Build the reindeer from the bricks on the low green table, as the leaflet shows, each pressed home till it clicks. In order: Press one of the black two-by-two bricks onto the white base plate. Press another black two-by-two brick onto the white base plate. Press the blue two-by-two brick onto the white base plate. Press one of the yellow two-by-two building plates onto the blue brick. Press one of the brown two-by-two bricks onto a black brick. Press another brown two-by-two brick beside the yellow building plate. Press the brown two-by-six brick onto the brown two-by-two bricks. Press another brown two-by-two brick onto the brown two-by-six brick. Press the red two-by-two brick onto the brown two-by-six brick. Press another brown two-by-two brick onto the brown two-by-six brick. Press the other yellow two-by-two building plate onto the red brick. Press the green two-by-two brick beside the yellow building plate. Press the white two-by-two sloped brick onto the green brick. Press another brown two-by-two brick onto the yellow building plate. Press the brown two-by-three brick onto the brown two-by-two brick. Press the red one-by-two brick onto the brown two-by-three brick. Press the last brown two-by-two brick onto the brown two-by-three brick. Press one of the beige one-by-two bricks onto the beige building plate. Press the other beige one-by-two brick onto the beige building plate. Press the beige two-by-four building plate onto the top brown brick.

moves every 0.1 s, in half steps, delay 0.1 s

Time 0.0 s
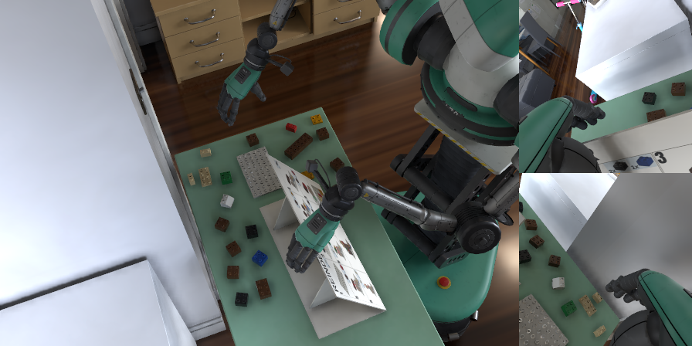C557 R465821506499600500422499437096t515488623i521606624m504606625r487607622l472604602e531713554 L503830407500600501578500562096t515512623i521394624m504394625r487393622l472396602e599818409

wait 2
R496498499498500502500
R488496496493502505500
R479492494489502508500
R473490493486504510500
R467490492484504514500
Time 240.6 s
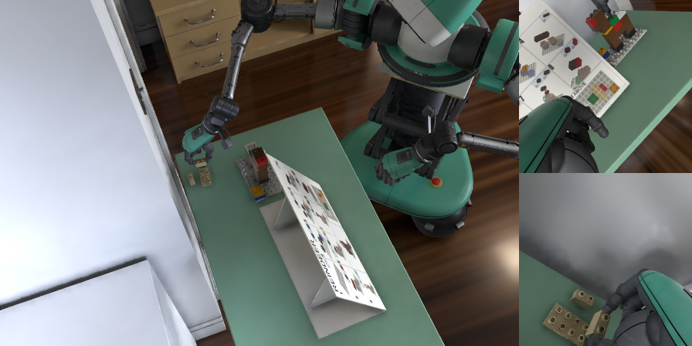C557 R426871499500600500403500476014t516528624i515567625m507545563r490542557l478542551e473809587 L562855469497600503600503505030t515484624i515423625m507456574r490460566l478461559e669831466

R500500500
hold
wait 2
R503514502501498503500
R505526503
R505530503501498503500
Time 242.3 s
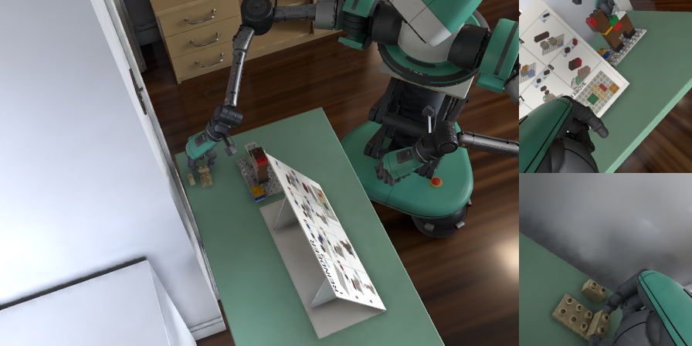C557 R426879499498600500403498475014t515528624i515567625m507545562r490543556l478542551e473812586 L562855469497600503600503505030t515484624i515423625m507456574r490460566l478461559e669831466

R500506500t502529489i506469488
R500502500t501510497i502489497
Rt500499500i500501500
R501500503t500499500i500501500
Rt500499500i500502500
Rt500499500i500502500
Rt500494500i500505500m500499502r500499501l500499501
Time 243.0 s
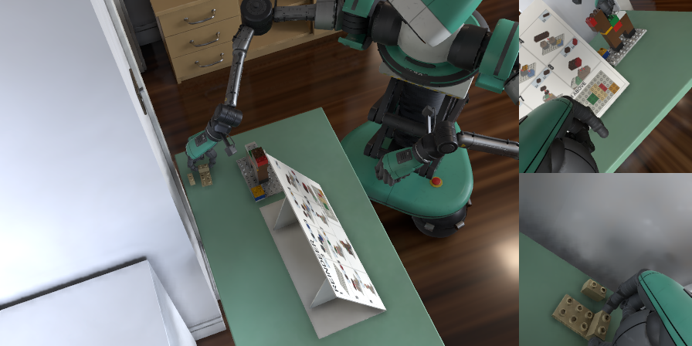C557 R426879499498600500403498475018t515525624i514570625m507545562r490543556l478542551e473812586 L562856469497600503600503505030t515484624i515423625m507456574r490460566l478461559e669831466

R500496500t500490500i500509500m500499506r500499502
R500482500500498500500t500492500i501506500r500498506l501498505
R498468499502494501500t500497500i501502500m500500506r500499504l501499503
R499470497505484503500i500499500m500500506l501499506
R499480497508474502500r500498503e501488505
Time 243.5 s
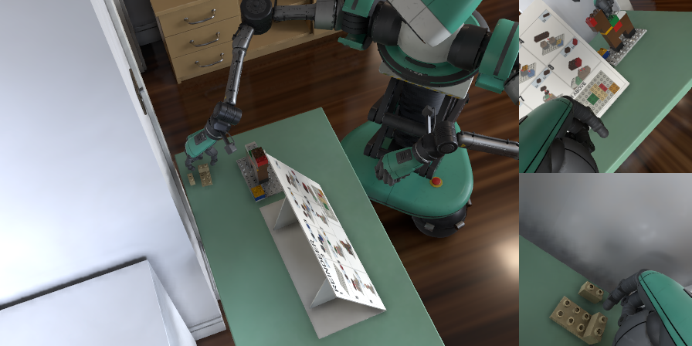C557 R426876499498600501404498473030t515516624i515578625m507544569r490541560l478540555e473811587 L562855469497600503600503505030t515484624i515423625m507456574r490460566l478461559e669831466

R500488496510466503500m500500503r500498503l500499504
R498488496511462504500r500499503
R496492495511460504500r500500502
R495490492510462506500
R495490492509462508500r500501501
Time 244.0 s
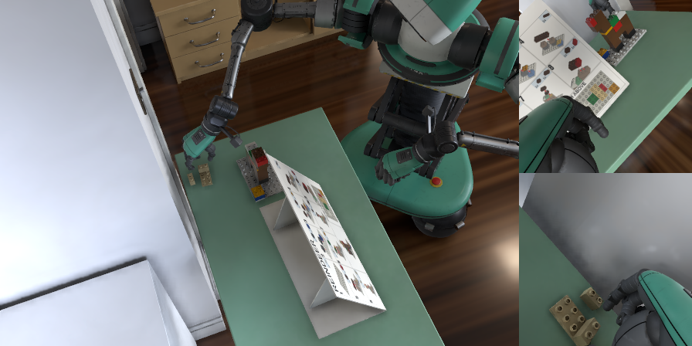C557 R425872498493599508416499446029t515517624i515577625m507544574r490539564l478539560e473810589 L562855469497600503600503505030t515484624i515423625m507456574r490460566l478461559e669830467

R495490492509462508500r500501501
R492492493509460508500
R493494491507460509500
R495494492507462509500
R495494492505462510500
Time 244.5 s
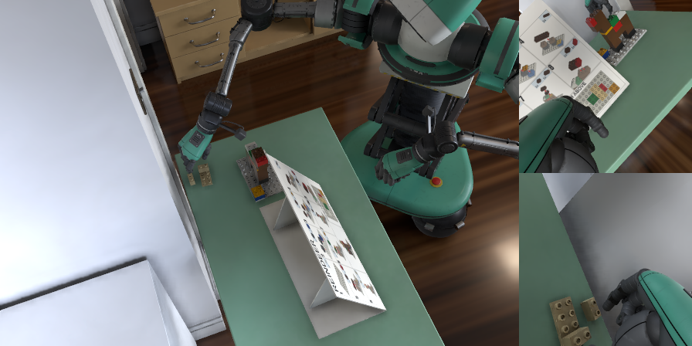C557 R423870496483598512439499421029t515517624i515577625m507544574r490540566l478539560e473810590 L562855469497600503600503505030t515484624i515423625m507456574r490460566l478461559e669830467

R492494493505462510500
R492496493504460512500
R494496494504460512500e499498502
R494496494504462512500e501496503
R492496493504462512500
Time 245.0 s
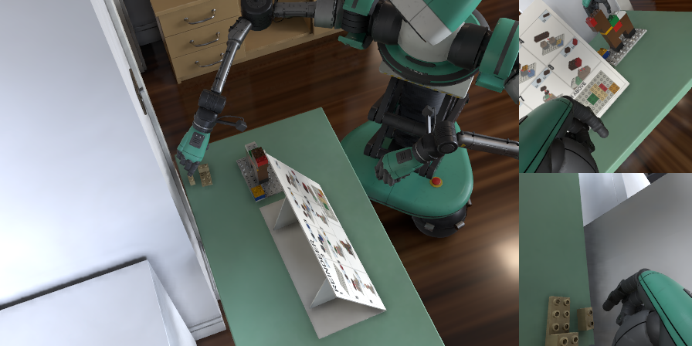C557 R421869494470595509469499405029t515517624i515577625m507544574r490540566l478539560e473811591 L562855469497600503600503505030t515484624i515423625m507456574r490460566l478461559e669830467

R492496493503462511500
R492500493502460513500
R492500493500460512500
R493504496499460513500
R494506499499462513500
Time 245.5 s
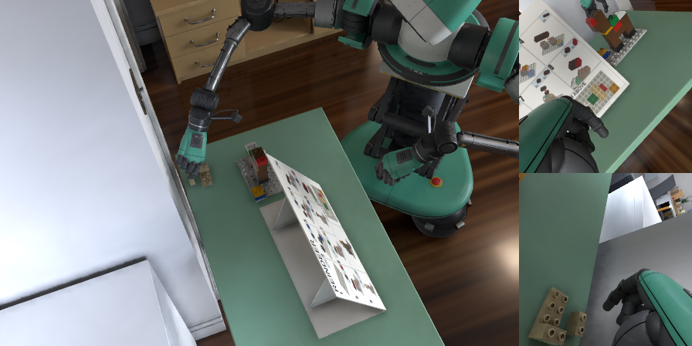C557 R419869492459591499503500400029t515517624i515577625m507544574r490540566l478539560e473812590 L562855469497600503600503505030t515484624i515423625m507456574r490460566l478461559e669830467

R496508500498466511500
R498510499498470508500
R499514502499478506500
R499514502499486506500
R499508502
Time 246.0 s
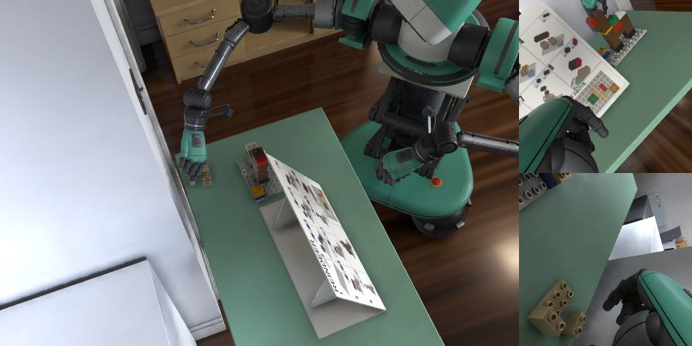C557 R418871491453587485530500405029t515517624i515577625m507544574r490540566l478539560e473814591 L562855469497600503600503505030t515484624i515423625m507456574r490460566l478461559e669830467

R500504500500496500500
R502500501500498500500
hold
hold
R498522499500502500500t500502500i500497500
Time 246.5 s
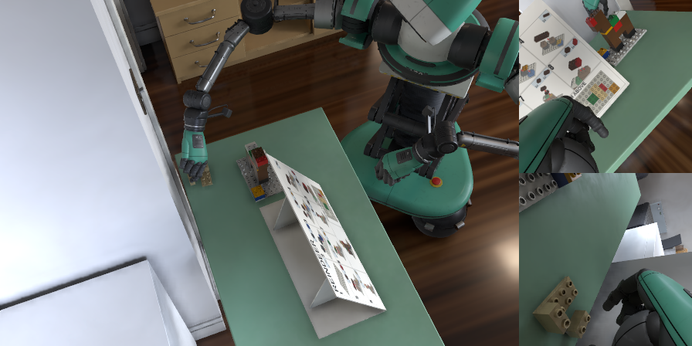C557 R418872491452586483534500406029t515517624i515577625m507544574r490540566l478539560e473815591 L562855469497600503600503505030t515484624i515423625m507456574r490460566l478461559e669830467

R497544498t500505500i500495500
R498548499501502498500i500495500
R499530502t500504500i500495500
Rt500503500i500495500
R502502501t500503500i500495500
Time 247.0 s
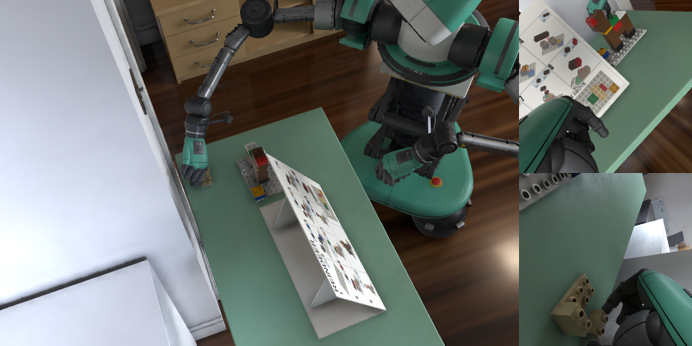C557 R417880491453587484532500405022t515521624i515571625m507544574r490540566l478539560e473817589 L562856469497600503600503505030t515484624i515423625m507456574r490460566l478461559e669830467

Rt500503500i500495500
Rt500504500i500495500
Rt500507499i501492498
Rt502523493i504478492m500500497r500500498l501501498
Rt504537485i507466483r500500497
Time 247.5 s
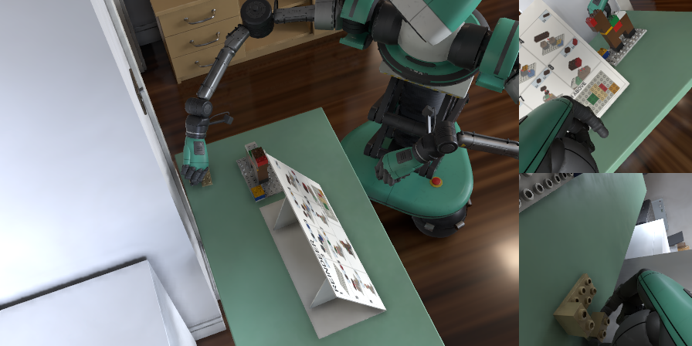C557 R417881491453587484532500405017t515523624i515567626m507544574r490540566l478539560e473818589 L562855469497600503600503505030t515484624i515423625m507456574r490460566l478461559e669830467

Rt505540482i507464481m500500497r500500497l501501497
Rt504540482i507462481m500500497r500500497
Rm500500497r500500497l500500498
R500496500m500500497r500500497l500500498
R500484500500502500500m500500497r500500497l500500498e501486503
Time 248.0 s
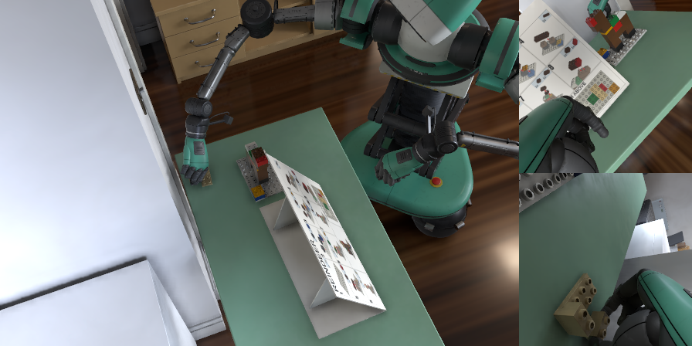C557 R417881491453587484532500405014t515526624i515565625m507544569r490540562l479540556e473818589 L562855469497600503600503505030t515484624i515423625m507456574r490460566l478461559e669830467

R501470498500506500500
R501466498500518500500i507461480m500500497r500501497l500501498
R501470498500528500500
R502472497500534500500m500500497l500501498
R505470496500536500500t505538483m500501498r499501499
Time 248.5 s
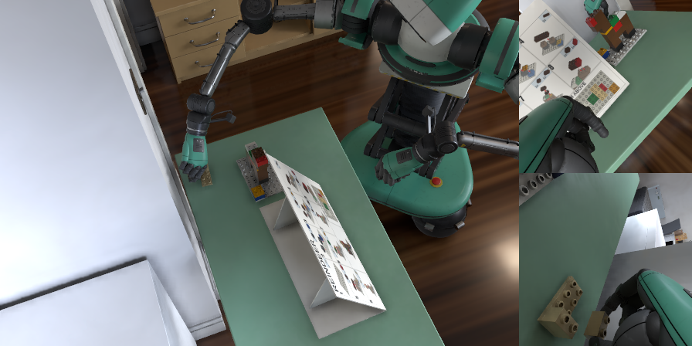C557 R417875491451587489522500402014t515526624i516566625m507544565r490541557l478541553e473814590 L562855469497600503600503505030t515484624i515423625m507456574r490460566l478461559e669830467

R505470496500538500500
R505470496500540500500
R506470494500540500500r500502499l500501499
R506470494500540500500
R509470493500540500500e501480475
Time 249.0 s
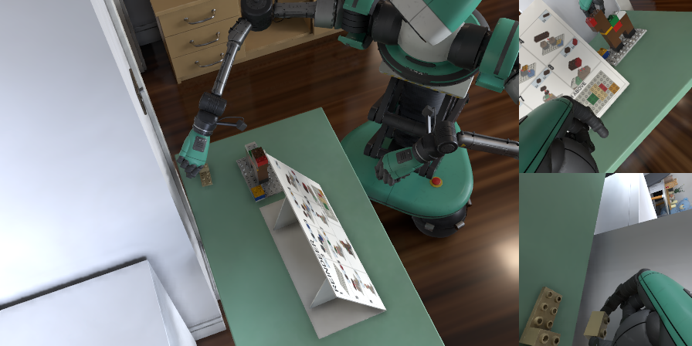C557 R418868491450587504492500400014t515526624i516566625m507545563r490542556l478541552e473810589 L562855469497600503600503505030t515484624i515423625m507456574r490460566l478461559e669830467

R510472495500540500500
R514472492499540502500
R515476490499540502500
R518478490500540500500
R520482491500540500500
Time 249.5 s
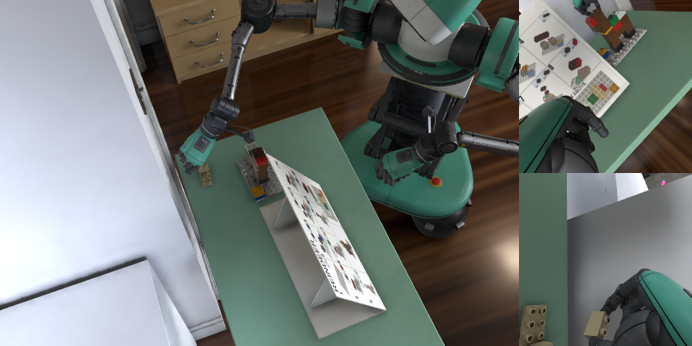C557 R421861489455587522455499411014t515526624i516566625m507545563r490543556l478542551e474806582 L562855469497600503600503505030t515484624i515423625m507456574r490460566l478461559e669830467

R524492491500540500500
R525502489502538501500e510486448
R520512491503538499500
R514518492500540500500
R509526496500540500500t506539483
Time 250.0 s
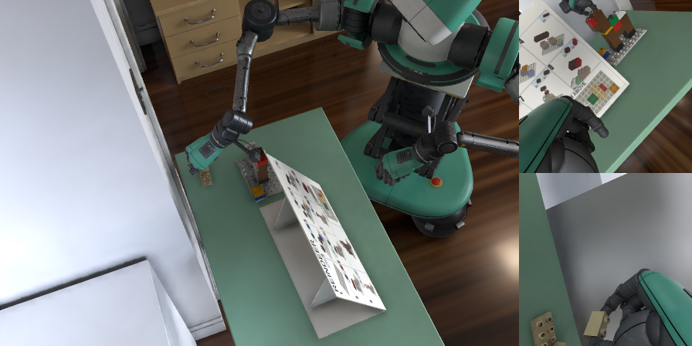C557 R427860487465587536428500431014t515526624i516566625m507545563r490543556l478542551e476803570 L562855469497600503600503505030t515484624i515423625m507456574r490460566l478461559e669830467

R507528497500538500500
R504528498500538500500
R502528497500538500500
R499526497500536500500
R498524499500530500500
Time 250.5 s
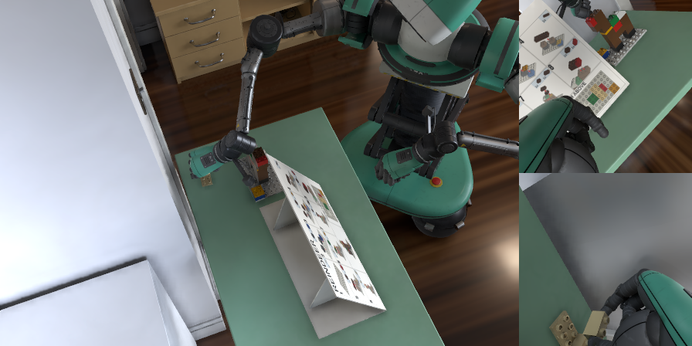C557 R429867487480587545408500460014t516526624i516566625m507545563r490543556l478542551e480807557 L562855469497600503600503505030t515484624i515423625m507456574r490460566l478461559e669830467

R499520502502522501500
R500518500502514501500
R500512500
hold
hold
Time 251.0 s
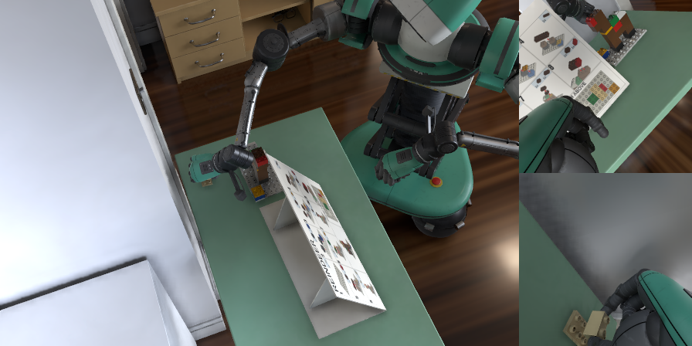C557 R429872487488586549403500477014t516526624i516566625m507545563r490543556l478542551e483811549 L562855469497600503600503505030t515484624i515423625m507456574r490460566l478461559e669830467

hold
R499512502
R499524502502498501500e502504497
R499528502
R500520500
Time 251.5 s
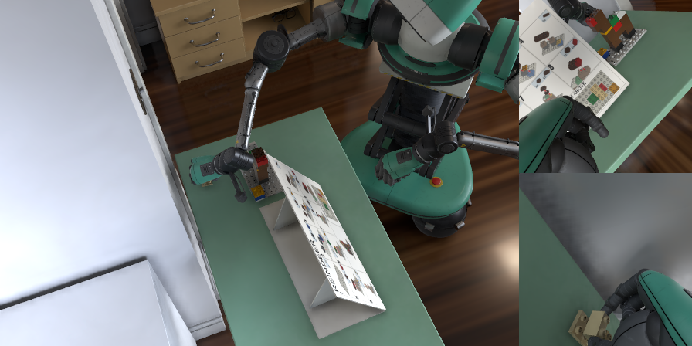C557 R429875487487586550403499476014t516526624i516566625m507545563r490543556l478542551e483812549 L562856469497600503600503505030t515484624i515423625m507456574r490460566l478461559e669830467

R502514501
R502510501
R500510500
R500512500
R499514502
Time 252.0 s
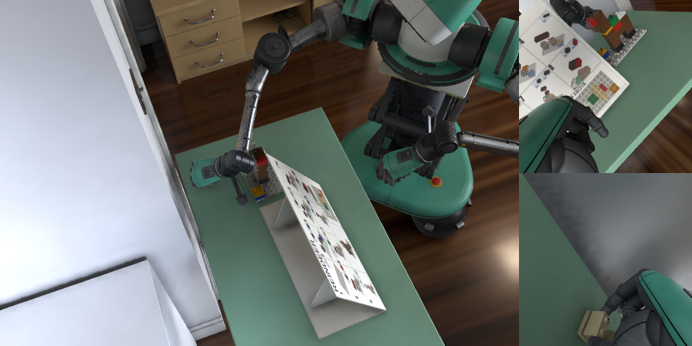C557 R429878487487586549403499476014t516526624i515566625m507545563r490543556l478542551e484813548 L562855469497600503600503505030t515484624i515423625m507456574r490460566l478461559e669830467

R499514502
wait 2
R499506502t502521494i503479493
R499502502t500499500i500499500
R499500502i500501500
Rt500499500i500501500
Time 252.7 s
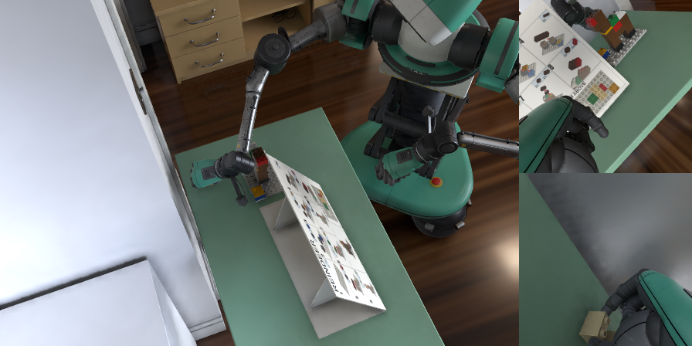C557 R429879487487586549403499476017t515524624i515567625m507545563r490543556l478542551e484814548 L562856469497600503600503505030t515484624i515423625m507456574r490460566l478461559e669830467

Rt500499500i500502500
R500498500t500498500i500502500
Rt500492500i500508500m500499504r500498504l501498502
R500496500t500488500i500513500m500498507l500499502
R502482501499498502500t500485500i500516500m500498507r500498507l500499504
R502470501499496502500t500485500i500517500m499500506r500500504l500499503
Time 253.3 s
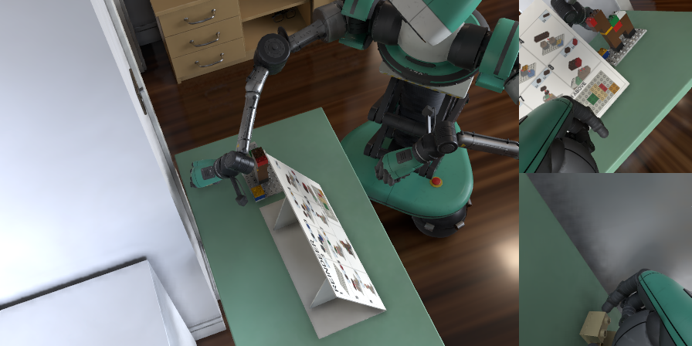C557 R429879487487586549403499476029t515516624i515577626m507544566r490541559l478541552e484814548 L562855469497600503600503505030t515484624i515423625m507456574r490460566l478461559e669830467

R501470503496486500500t500489500i500511500m499500505r500500504l501498504
R501480503493476496500l501499503
R502486504490468494500m500500502r500500502l501499504
R502486504487464495500r500500502l500500502e474480566
R501486505487462495500l500500502
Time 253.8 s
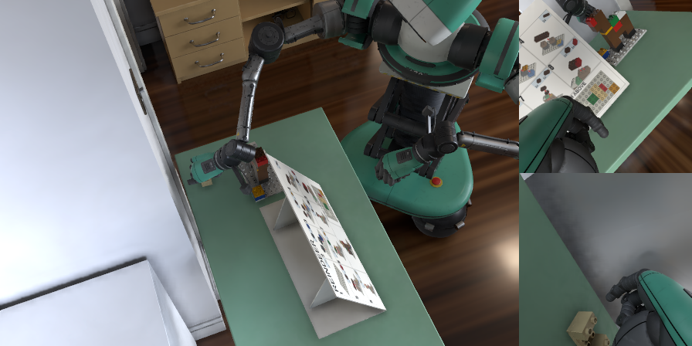C557 R429873487481588543408499461052t515501624i515593626m506543574r490541564l479539558e479810557 L562855469497600503600503505030t515484624i515423625m507456574r490460566l478461559e669830467

R501486505488462493500r500499501
R500486504491464492500
R500484504491464492500
R500486507490464489500
R499486509490464489500
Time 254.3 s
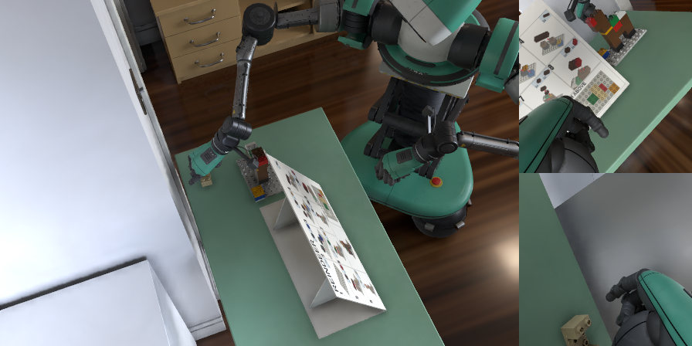C557 R429870487475593527425499434053t515501624i515593626m506543574r490540566l479539560e475808573 L562855469497600503600503505030t515484624i515423625m507456574r490460566l478461559e669830467

R498488511493464489500
R498490511493462489500
R498492511493462489500
R497496512493464489500
R496500514496464488500
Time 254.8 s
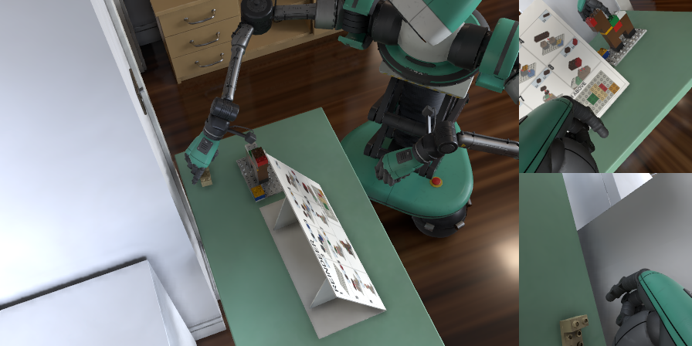C557 R429868489478597513451500413053t515501624i515593626m506543574r490540566l479539560e473809586 L562855469497600503600503505030t515484624i515423625m507456574r490460566l478461559e669830467

R495504516496464488500
R495504513496464488500
R496506511497464486500e501504505
R497508510498462487500e500502493
R497508510498462487500
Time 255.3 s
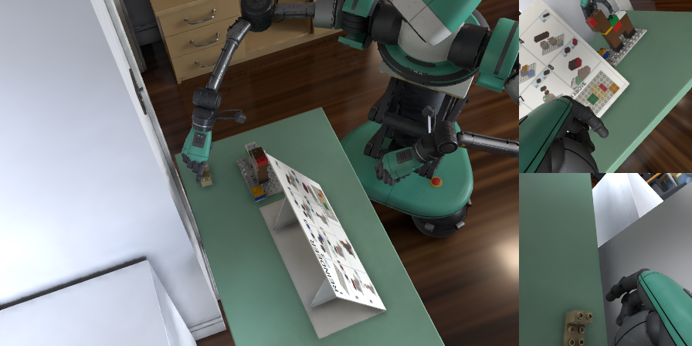C557 R428869492486599503480500402053t515501624i515593626m506543574r490540566l479539560e473812590 L562855469497600503600503505030t515484624i515423625m507456574r490460566l478461559e669830467

R498512508500462488500
R497510505501464487500
R499510502502466489500
R500510500502470489500
R500512500500478493500
